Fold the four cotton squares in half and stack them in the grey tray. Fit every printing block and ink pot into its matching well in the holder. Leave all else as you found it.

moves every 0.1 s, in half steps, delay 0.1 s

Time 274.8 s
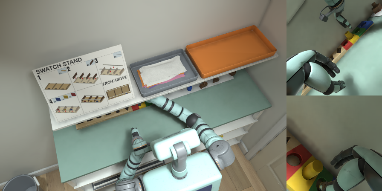C558 R489840462497600509467490594042t513511604i518566606m504566605e563823406 L475836391492597523533524409018t513476604i518446605m503445605e457857325

R585494514500500500500
R585494514
R582494515
R582496515
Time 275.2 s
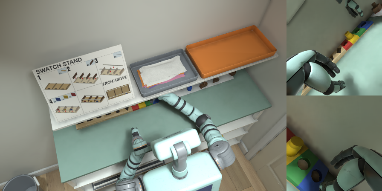C558 R507839465496599510467490594042t513511604i518566606m504566605e577827406 L475836391491597523533524409018t513476604i518446605m503445605e457857325

R581498518
R579498522
R580498525
R580498527
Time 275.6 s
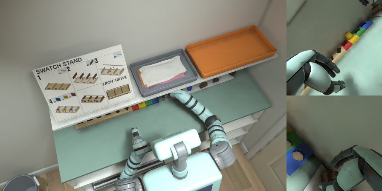C558 R525839470496599509467490594042t513511604i518566606m504566605e591828405 L475836391491597523533524409018t513476604i518446605m503445605e457857325

R579500528e553486495
R579500528
R577498528
R578498526
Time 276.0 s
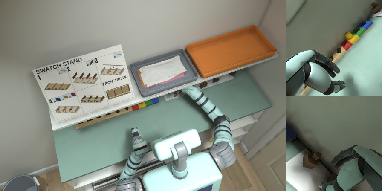C558 R543840476496599509467490594042t513511604i518566606m504566605e603826403 L475836391491597523533524409018t513476604i518446605m503445605e457857325

R578498526
R572500526
R555504519
R537508510
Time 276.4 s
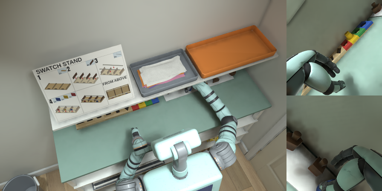C558 R560840483496600509467490594042t513511604i518566606m504566605e612823401 L475836391491597523533524409018t513476604i518446605m503445605e457857325

R521512506
R510514502
R503518499
R501522498
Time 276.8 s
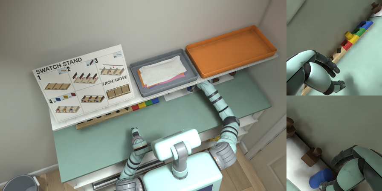C558 R566844485496600509467490594042t513511604i518566606m504566605e614823400 L475836391491597523533524409018t513476604i518446605m503445605e457857325

R499522497
R499520497
R499514497
R499506497
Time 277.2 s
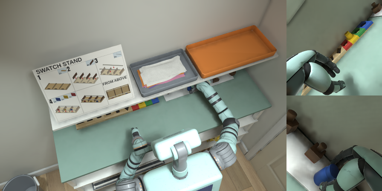C558 R567849485496600509467490594042t513511604i518566606m504566605e614826398 L475836391491597523533524409018t513476604i518446605m503445605e457857325

hold
R499498497
hold
hold
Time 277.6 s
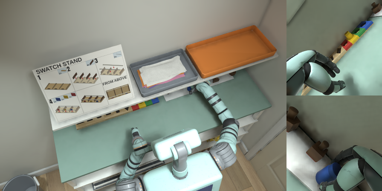C558 R566851485496600509467490594042t513511604i518566606m504566605e614826398 L475836391491597523533524409018t513476604i518446605m503445605e457857325

hold
hold
R497494497
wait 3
Rt500505500i500494500m500495500
hold
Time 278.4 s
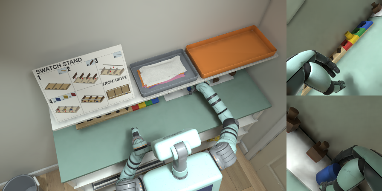C558 R566851485496600509467490594042t513511604i518566606m504566605e614826398 L475836391491597523533524409018t513476604i518446605m503445605e457857325

Ri500494499m500495500
Rt499504500i500493500m500495500
Rt499504500i500494500m500495500
Rt500504500i500495500m500495500
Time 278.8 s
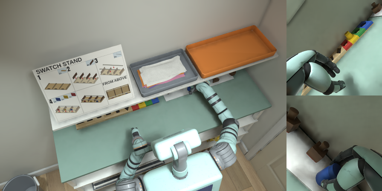C558 R566851485496600509467490594030t513517604i518558606m504560605e614826398 L475836391491597523533524409018t513476604i518446605m503445605e457857325

Rt500499500i500500499m500495500
Rt500503500i500496499m500499500
Rt501510498i500492498m500498499
Rt501515497i500490498m500498498
Rt501514497
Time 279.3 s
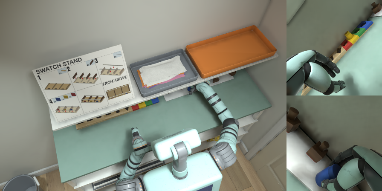C558 R566851485496600509467490594027t513517605i518556605m504557605e614826398 L475836391491597523533524409018t513476604i518446605m503445605e457857325

Ri499491498m500496499
Rt501513497
Ri499490497
Rt501514497
